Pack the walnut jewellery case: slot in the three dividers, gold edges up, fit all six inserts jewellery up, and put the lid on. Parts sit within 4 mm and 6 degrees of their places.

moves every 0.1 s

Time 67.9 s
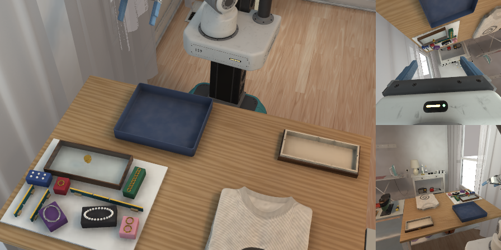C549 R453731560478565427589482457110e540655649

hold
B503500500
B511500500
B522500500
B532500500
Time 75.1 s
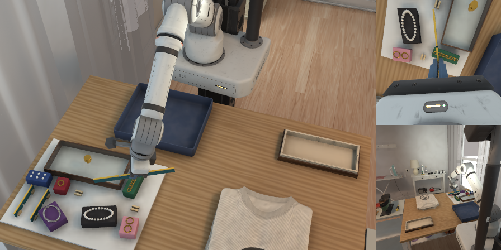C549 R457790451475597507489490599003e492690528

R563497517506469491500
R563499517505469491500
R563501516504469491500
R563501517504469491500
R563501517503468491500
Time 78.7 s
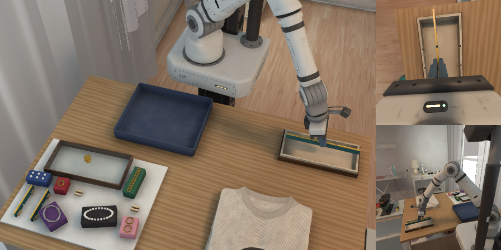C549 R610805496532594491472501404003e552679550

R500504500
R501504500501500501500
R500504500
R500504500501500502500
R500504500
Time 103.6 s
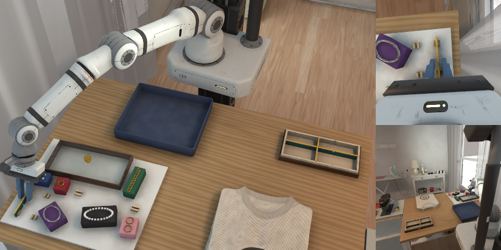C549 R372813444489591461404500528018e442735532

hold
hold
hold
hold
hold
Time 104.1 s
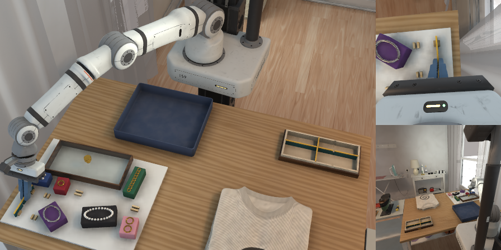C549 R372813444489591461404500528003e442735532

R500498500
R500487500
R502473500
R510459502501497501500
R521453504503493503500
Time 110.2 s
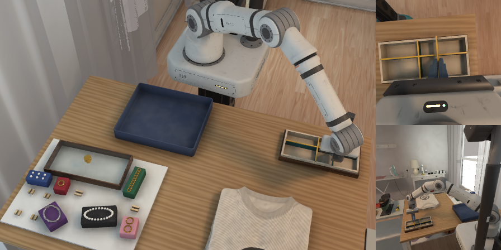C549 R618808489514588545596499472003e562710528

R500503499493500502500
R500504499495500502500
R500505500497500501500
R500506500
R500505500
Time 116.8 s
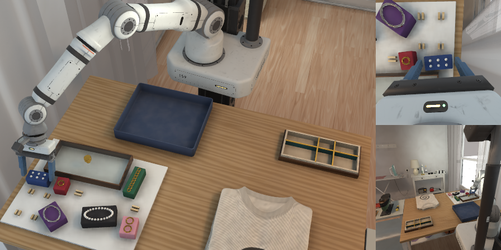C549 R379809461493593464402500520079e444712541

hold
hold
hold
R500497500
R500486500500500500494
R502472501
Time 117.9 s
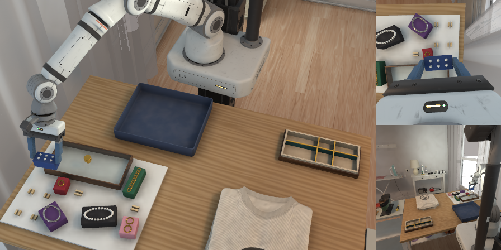C549 R389787463492593463402499521071e457691546

R567497508501501501500
R568500508
R568500509501500501500
R567500509
R568501509501501500500
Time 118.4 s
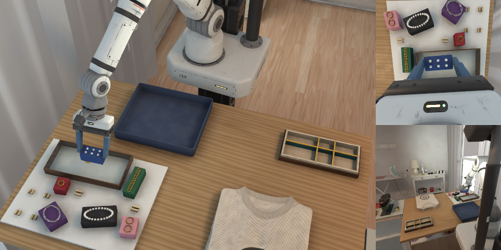C549 R425785468489593465403497522071e477675552

R568501508501501499500
R568500508
R568500508501500498500
R568500509501500498500
R568500508501500497500
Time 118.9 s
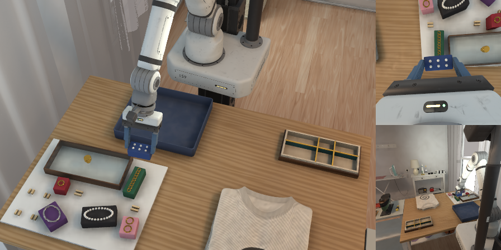C549 R460786472489593466403498524071e494666558

R568500508501500497500
R568500508501500496500
R569500508501500496500
R569500508500500496500
R569500508500500496500
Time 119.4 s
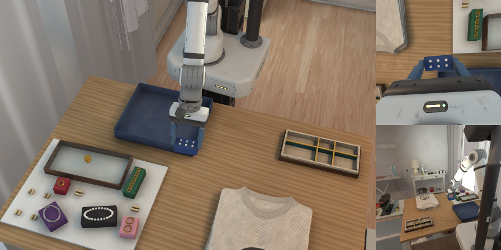C549 R500786478494594468403503524071e508662562

R569500507500500496500
R569500507500500496500
R569500507500500496500
R569500508
R569500507500500498500
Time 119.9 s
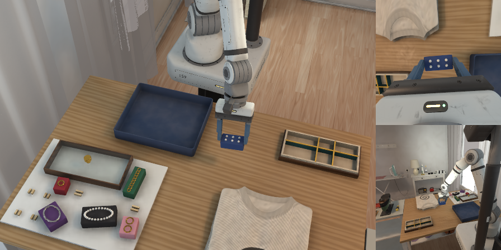C549 R532786482499595467403507525071e520662565

R569500507
R568499507500500500500
R568499507500501501500
R568500506499501501500
R568500506499501502500
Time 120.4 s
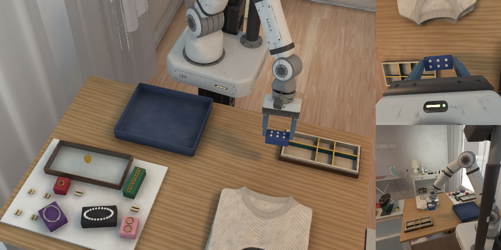C549 R572786488498594467404506526071e536665564

R567499507499501503500
R567499508499501503500
R567499508499501502500
R567500507499501502500
R567501507500501502500
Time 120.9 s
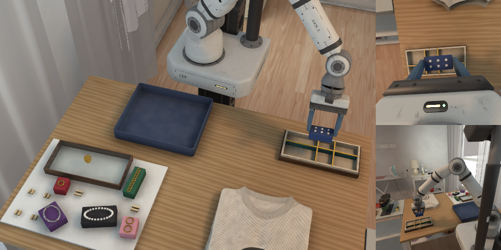C549 R607785492492593465404501528071e555674562

R564506507500501502500
R551521506
R535536504
R518537501
R506528500
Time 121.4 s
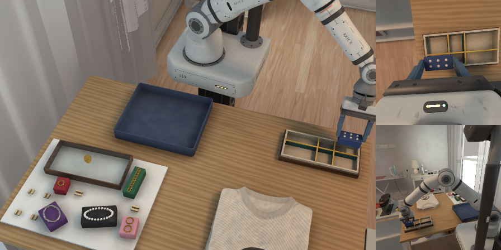C549 R630796495489593466404499529071e573688559

R501514500
hold
hold
hold
hold
R499500500
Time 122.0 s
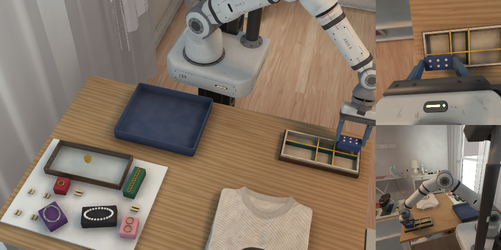C549 R630801495489593466404500528071e574690558

R499502500502500500500
R499503499505500499500
R499504499506500498500
R499504499506500498500
R499504499504500499500
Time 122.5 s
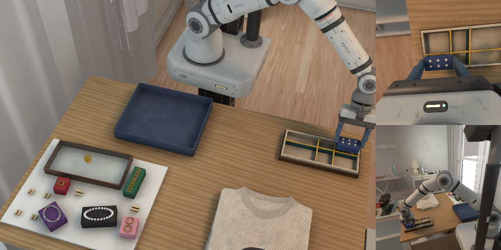C549 R630803495491596474404499528071e573691556

R500504499
R499503499501500500500
R499502499500500500500
R500503500497500501500
R501504502494500502500
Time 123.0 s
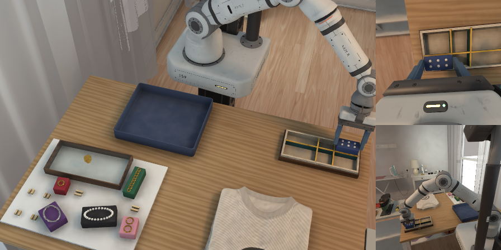C549 R630805494491596472404499528071e574692555

R501504502494500502500
R501503502494500501500
R500504501496500501500
R500505501
R500506500
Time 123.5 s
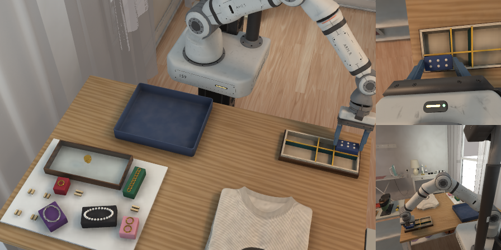C549 R630808495489593465404499528071e576693557

R500505500
R500503500
hold
R500501500
hold
R500500500500500500510
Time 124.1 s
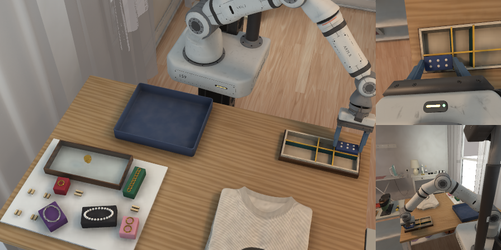C549 R630809495489593465404499528071e577694556

R500500500500500500506
hold
hold
hold
R501492503
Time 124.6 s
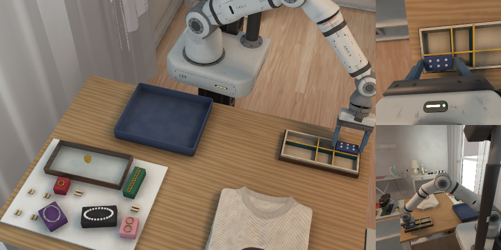C549 R630809495489593465404499528077e577694556

R502481507
R492471509
R475467507500500499476
R456472501501500497500
R444483495502500495500
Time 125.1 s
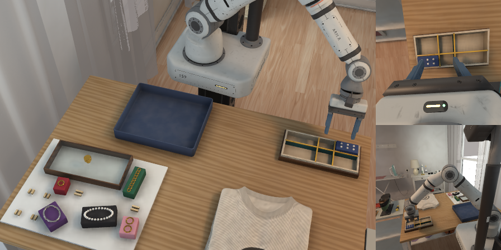C549 R618795497492594466404502528069e567682561

R437493490503500494500
R436497488503499494500
R436498488502499494500
R437500488502499493500
R437501488501499494500
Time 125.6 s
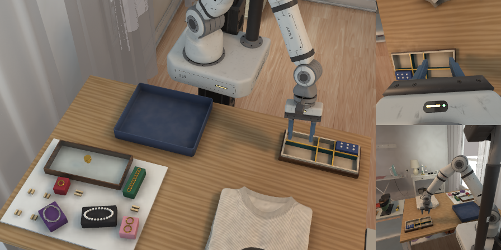C549 R585794491504595470405513527053e545670560

R436500487501500496500
R436500487501500498500
R435500486500500499500
R435500486500500501500
R435500487500501503500
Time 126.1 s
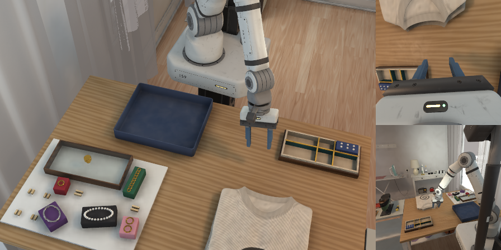C549 R554794484508595470405516527053e528666558

R434500487499501505500
R433500486499501506500
R433499486499501506500
R434500486500501506500
R434500486500501507500
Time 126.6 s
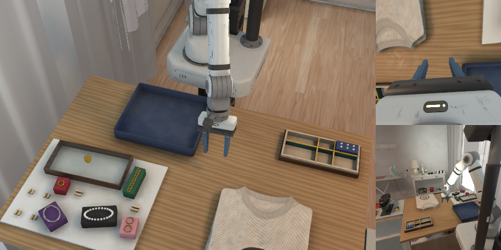C549 R516794475498595469405508529053e515666555

R433500486500501506500
R433499485500501505500
R433499486500501504500
R434501486501501504500
R435501486
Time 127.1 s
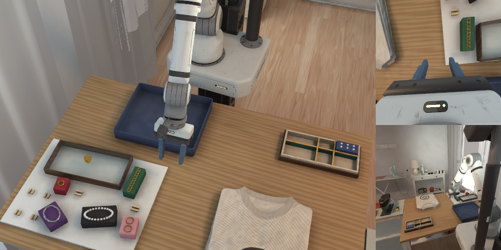C549 R481794468491595470405501531053e501669550

R438503486
R442503488501500501500
R454504490
R468504493
R482503496
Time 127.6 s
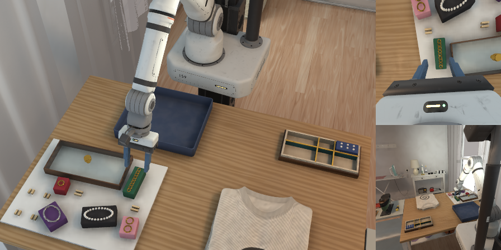C549 R457796462491595471405500531053e488676544

hold
hold
hold
R500502500500500500494
R499513497
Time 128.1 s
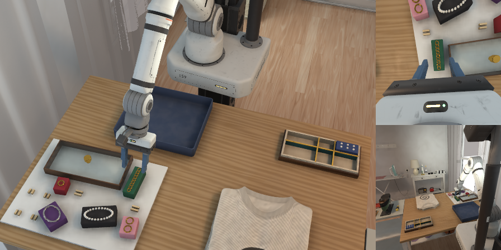C549 R456797462490595470405500531049e487676544

R499524494500501500500
R498528492
R498525492
R499515495
R500506498500500500484
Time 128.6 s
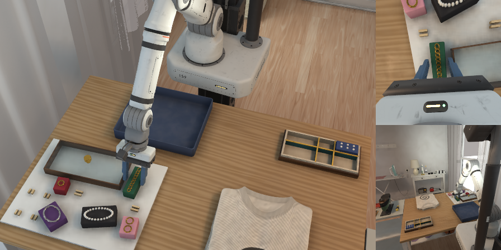C549 R455808459490595471405500531047e484684536

R500500500
hold
hold
R500498501
R503487502500499500494
R510476503501497500500
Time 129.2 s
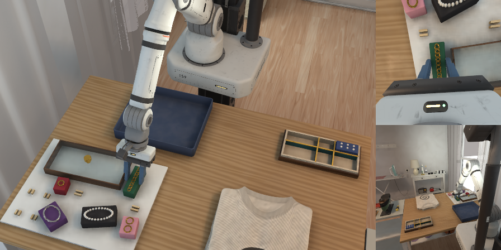C549 R456807459490595471405500531036e485683537

R528471509502491500500
R546475515503485501500
R558482519503481502500
R564489521503480502500
R566495521502479501500
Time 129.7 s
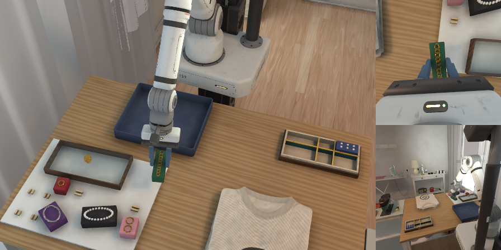C549 R476796466495596473400497509036e497672547

R566498521501478501500
R566500521500478502500
R566500520500478502500
R566500520499479501500
R566500521500479501500
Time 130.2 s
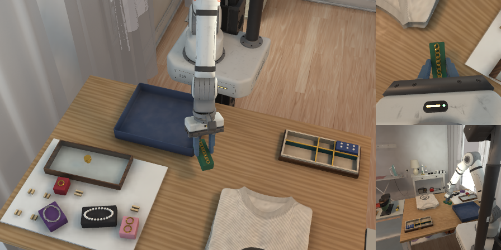C549 R510795477501596473405493470036e511666555

R567500521500478501500
R568501521501478500500
R567500521502478498500
R567500521502478498500
R567501522503477497500
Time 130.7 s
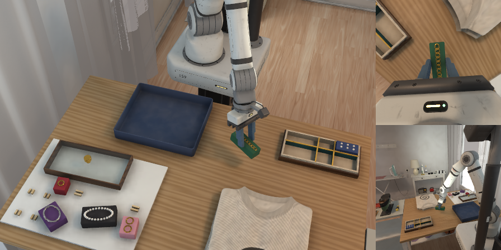C549 R548795490512596477426493433036e523665560

R568502522503477497500
R568502522503478496500
R567503522502478495500
R563506520501479495500
R557508518500481496500
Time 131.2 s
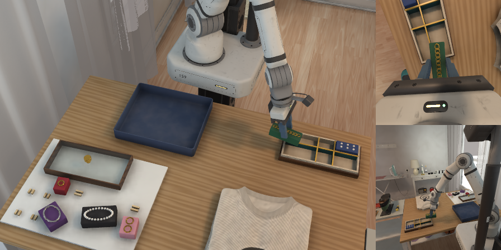C549 R582797502525596488458499409036e536667560

R543508513500486497500
R529507508499491498500
R514504504
R505501501500499499500
hold
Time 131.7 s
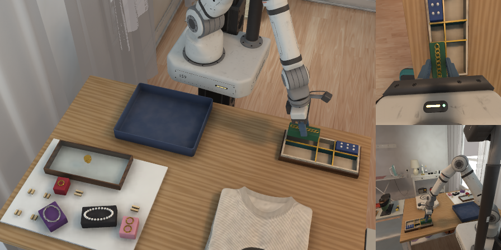C549 R595800506529595491471500404036e543670559

R500500499
hold
hold
R500501499
R500503498
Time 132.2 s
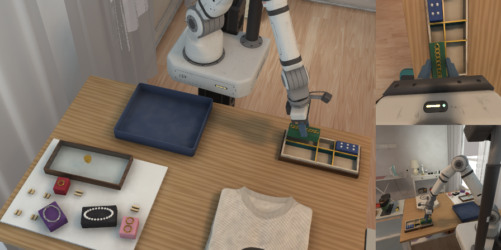C549 R595800506529595491471500404036e543670558

R500504498500501501500
R500504499
R500504500500500502500
R500504500
R500504500500500501500
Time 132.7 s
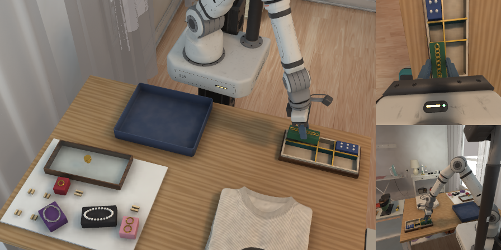C549 R595802506527596491471499404036e544671557

R500505500
R500504500
R501503499
R501502500
R501503500500500499500
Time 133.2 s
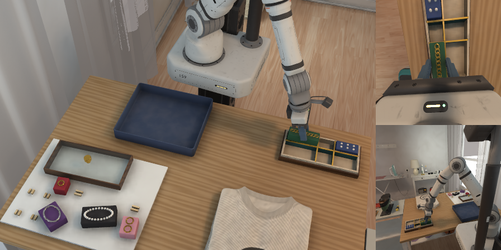C549 R596804505527596491471499404036e545673556

R500504500
R499504500499500498500
R499504500499500498500
R499504500
R500505500
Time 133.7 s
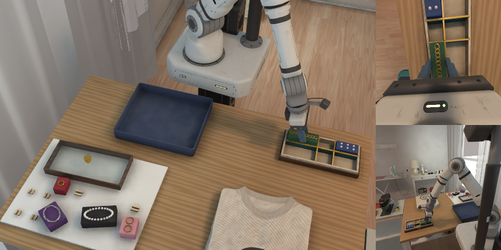C549 R595807505529595490471499404036e546673554

R500505501
R500504501
R500504500
R500504499
hold
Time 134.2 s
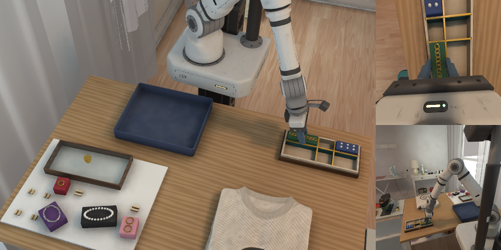C549 R595809506529595491471500404036e547675553

R500500500
hold
hold
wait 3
R500500500500500500510
R500500500500500500506
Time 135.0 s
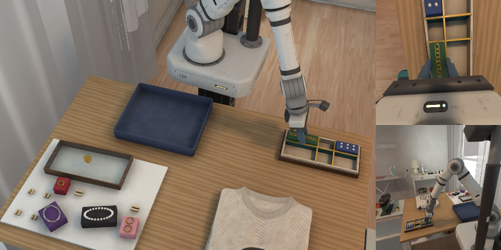C549 R595809506529595490471499404036e547675553

hold
hold
R499497500
R496487501
R488477501500501500500
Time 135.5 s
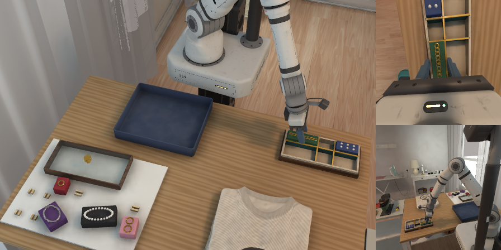C549 R594805506529595490471499404042e545673555

R470475498500504501500
R452480493500508502511
R440487488500512502500
R435493487500513503500
R433497485499514504500
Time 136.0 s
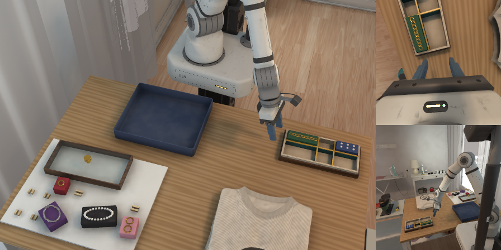C549 R567797500524596485454498411053e531666560

R432499484498514505500
R432500484497515505500
R432501484497515505500
R432501484497515505500
R432501484497515505500
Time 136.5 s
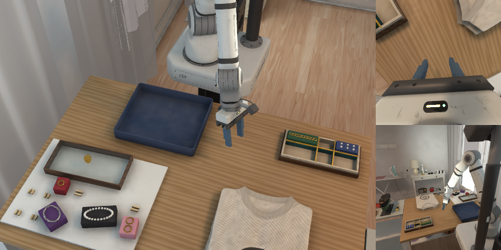C549 R532797492512596476433490426053e518664560

R432500484497515505500
R432500484497514505500
R432500484498514504500
R432500485498514503500
R432500485499515501500
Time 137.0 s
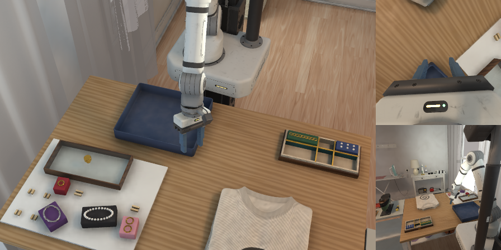C549 R497797483500596471417483446053e506665557

R432500485499514500500
R432501485500514500500
R433501485500514499500
R433500485500514497500
R433500485499513496500
